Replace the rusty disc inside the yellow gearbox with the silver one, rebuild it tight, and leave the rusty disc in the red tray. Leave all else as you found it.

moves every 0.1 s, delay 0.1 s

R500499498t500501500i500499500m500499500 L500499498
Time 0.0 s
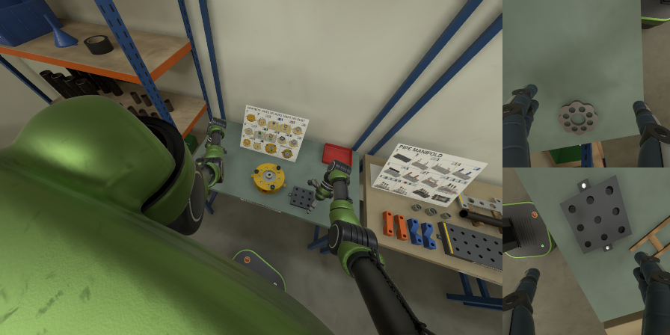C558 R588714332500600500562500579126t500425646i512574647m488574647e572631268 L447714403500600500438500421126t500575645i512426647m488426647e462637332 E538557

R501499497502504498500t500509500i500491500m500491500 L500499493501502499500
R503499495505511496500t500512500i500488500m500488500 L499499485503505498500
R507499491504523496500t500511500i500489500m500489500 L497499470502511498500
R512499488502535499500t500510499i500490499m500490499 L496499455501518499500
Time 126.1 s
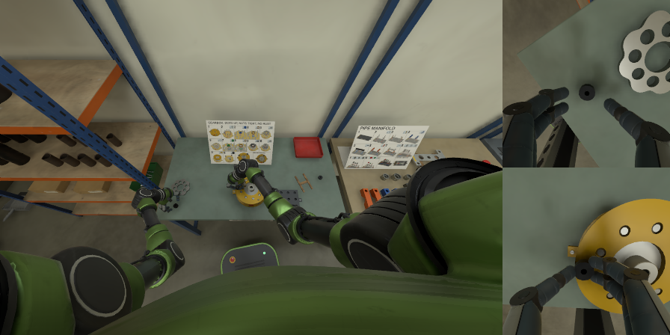C560 R482731348501600501592498538017t500478644i512512646m488511646e538651281 L388740325498600496557505582048t500533645i512468646m488468646e431654250 E489560

R499498498499420501500t500532483i500472484m500473485
R500498498499420500500t500529486i500474487m500475487
R500498497499419500500t500532484i500472485m500473486
R500498497498419499500i500471485
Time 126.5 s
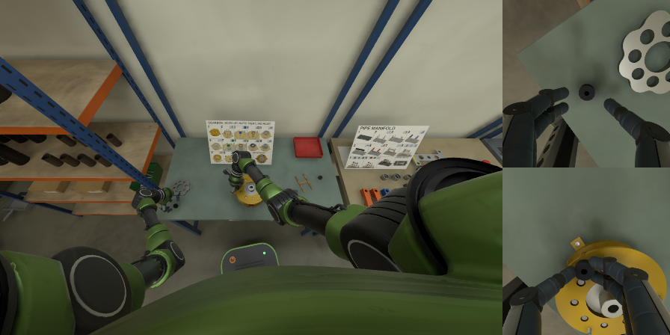C561 R482731348500600502538498592017t500478644i512512646m488512646e531646291 L388740325498600496557505582048t500533645i512468646m488468646e431654250 E489560

R501498497498420499500m500472485
R501498496498420499500
R501498496499420499500
R502498496500419498500
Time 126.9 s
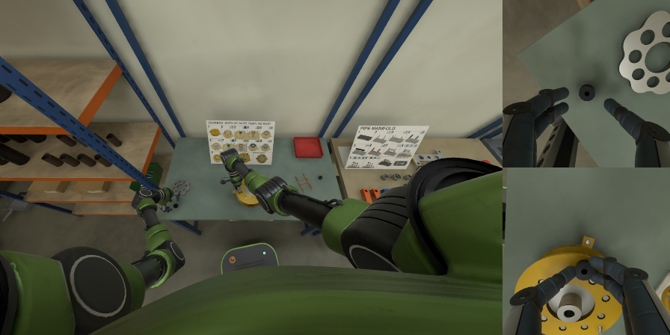C561 R481731348498600501443499582017t500478644i512512646m488512646e519637299 L388740325498600496557505582048t500533645i512468646m488468646e432654249 E489560

R502498496500419498500
R503498496500419498500
R503499497500419499500
R503499497501419499500
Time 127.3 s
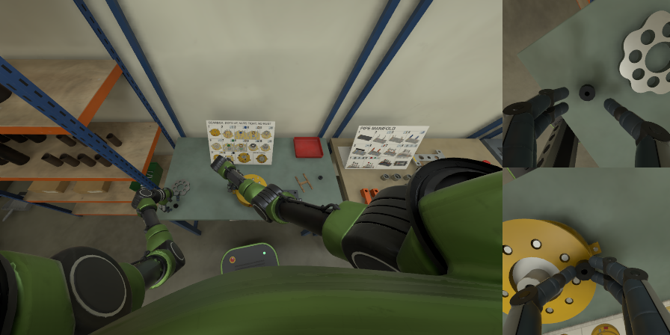C561 R481731347498600499400499506017t500478644i512512646m488512646e520642290 L388740325498600496557505582048t500533645i512468646m488468646e432654249 E489560

R504498497502419499500
R504498498502419499500
R504498498502419499500
R504499499502419500500
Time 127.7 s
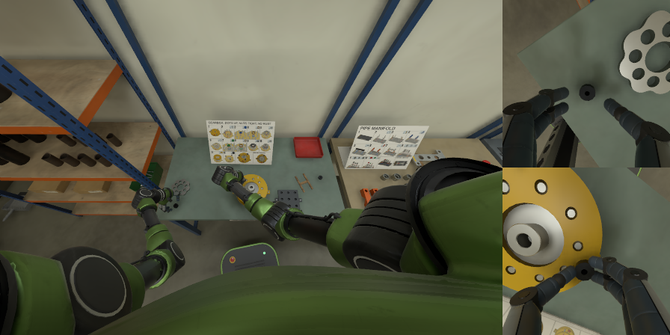C560 R481731347499600498433498426017t500478644i512512646m488512646e530650277 L388740325498600496557505582048t500533645i512468646m488468646e432654250 E489560

R503499499502420500500
R503498499502426501500
R503498500503431501500t500530485i500473485m500474486
R502498500503445502500t500515494i500486494m500487494
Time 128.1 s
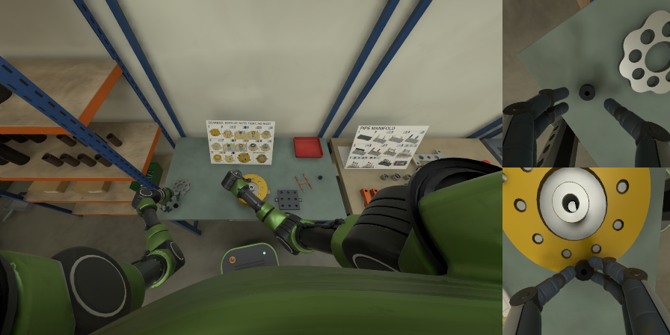C560 R482731347501600497511497401017t500478644i512511646m488511646e540654269 L388740325498600496557505582048t500533645i512468646m488468646e432654250 E489560

R502498500503462502500t500501500i500501500m500501500
R502498500502479502500t500499500i500502500m500502500
Rt500498500i500503500m500503500
R501499501501496502500t500497500i500503500m500504500
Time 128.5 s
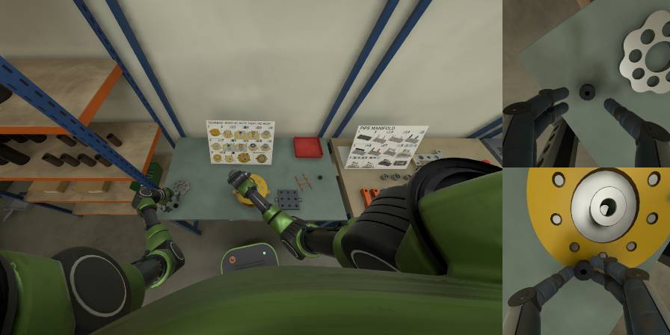C560 R482731347501600499542499409021t500475644i512513647m488514647e543655267 L388740325498600496557505582048t500533645i512468646m488468646e431654250 E489560

Rt500494500i500510500m500511500
R500499500t500493501i500511500m500512500
Rt500497501m500509500
Rt500501501m500504500
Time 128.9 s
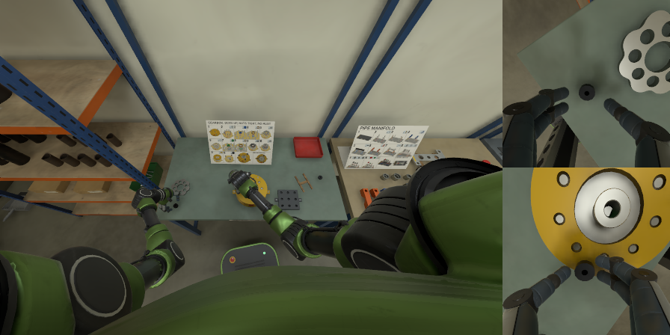C560 R482731347500600500544500410038t500469645i512523647m488525647e543655266 L388740325498600496557505582048t500533645i512468646m488468646e431654250 E489560

Rt500505500
R500499500t500504500
hold
hold
hold
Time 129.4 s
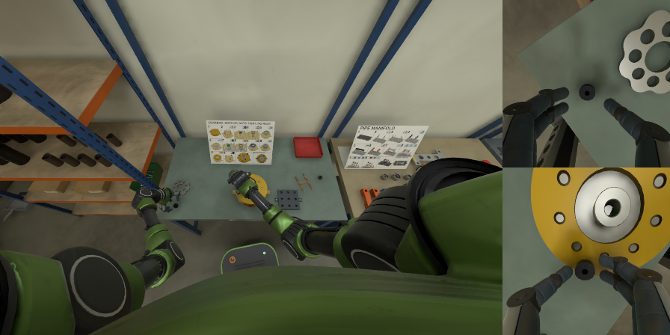C560 R482731347500600500544500410035t500473645i512525647m488526647e543655266 L388740325498600496557505582048t500533645i512468646m488468646e431654250 E489560

R501498499500503500500
R501498499500518500500
R500497499500536500500
R500497499500552500500
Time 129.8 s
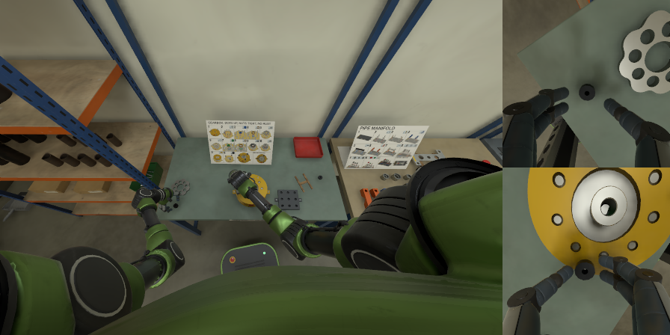C560 R482730347500600500535500406035t500473645i512525647m488526647e543655266 L388740325498600496557505582048t500533645i512468646m488468646e431654250 E489560

R500497500500565500500
R500497501501573499500
R500497502501578499500
R499497501501580499500
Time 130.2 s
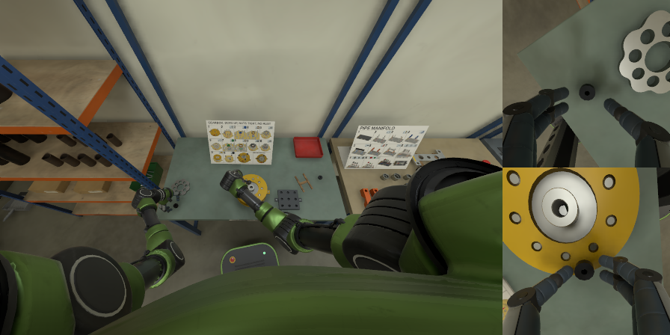C560 R481730347499600499456499410035t500473645i512525647m488526647e534653273 L388740325498600496557505582048t500533645i512468646m488468646e431654250 E489560

R500498501501581499500
R501498500500581499500
R502498500499581499500
R502498500499581499500
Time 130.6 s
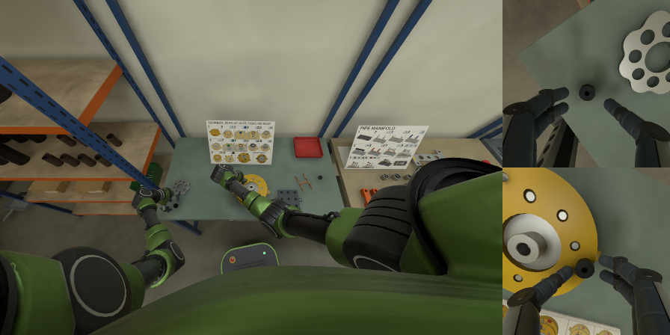C560 R481730348498600501402498479035t500473645i512525647m488526647e523646285 L388740325498600496557505582048t500533645i512468646m488468646e432654250 E489560

R503498499498581499500
R503498499498580499500
R503498498498580500500
R502498498498581500500
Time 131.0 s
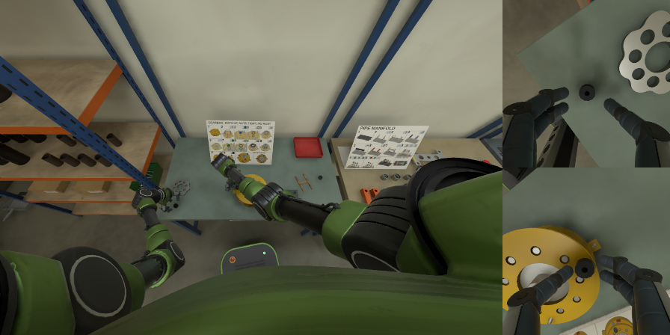C560 R481730348500600502422499563035t500473645i512525647m488526647e518638297 L388740325498600496557505582048t500533645i512468646m488468646e432654250 E489560

R502498498498581501500
R502498498498581501500
R502498498498581502500
R501499498499581502500
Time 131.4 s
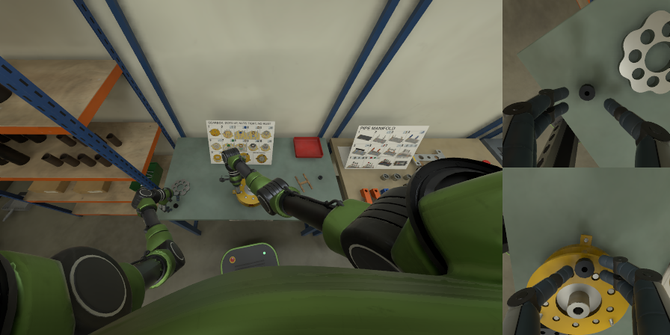C560 R482730348501600502501498600035t500473645i512525647m488526647e525641297 L388740325498600496557505582048t500533645i512468646m488468646e432654250 E489560

R501499497499581502500
R501499497500581502500
R501498497500581503500
R500499498500581503500
